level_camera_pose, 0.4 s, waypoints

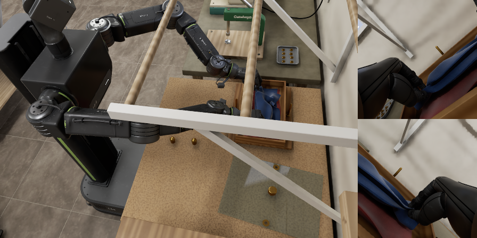R 207 877 608, 55 83 -5, 83 -56 -7, 0, tips 13 26 104, 20 36 103, 5 35 104, -8 36 47, -18 35 43. L 226 875 795, 53 84 -13, -82 55 19, 0, tips 14 -26 103, 19 -38 104, 4 -35 103, -9 -36 47, -18 -35 43. Base. Camera 937, -10 79 60, 99 12 0
R552719402555583495583444493000t500500500i500500500m500500500r500500500l500500500 L556719449553584487418555519000t500500500i500500500m500500500r500500500l500500500 B500500500

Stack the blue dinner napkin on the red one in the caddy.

R552719402555583495583444493005t500498500i502514503m501515502r500497503l500499502 L556719449553584487418554519004t499502500i503488502m502486502r500500501l501502502
